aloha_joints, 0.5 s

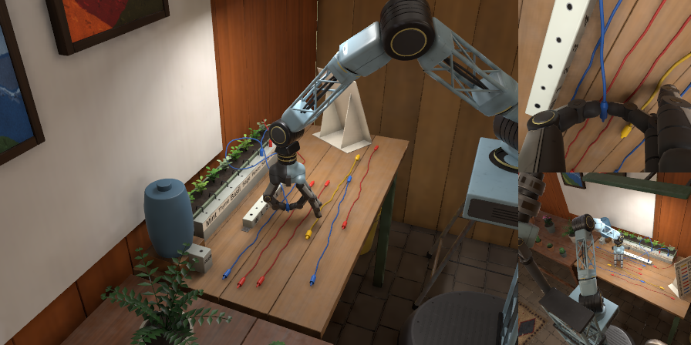R joints -41 48 -30 103 38 41 141, 686 219 842, -2 3 -100, -89 -46 1, 6, tips 0 -17 157, 30 102 174, 0 12 160, -30 95 176. Torso joints 509. Base. Camera 168 1403 1750, 40 -76 -51, -90 -44 -3
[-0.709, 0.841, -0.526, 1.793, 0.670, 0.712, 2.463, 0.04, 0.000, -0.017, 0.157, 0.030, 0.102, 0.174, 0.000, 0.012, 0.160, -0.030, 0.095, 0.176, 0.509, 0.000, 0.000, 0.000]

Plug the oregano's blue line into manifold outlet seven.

[-0.672, 0.649, -0.481, 1.992, 0.613, 0.516, 2.155, 0.00, 0.000, -0.004, 0.150, 0.030, 0.108, 0.170, 0.000, -0.009, 0.147, -0.030, 0.095, 0.177, 0.509, 0.000, 0.000, 0.000]
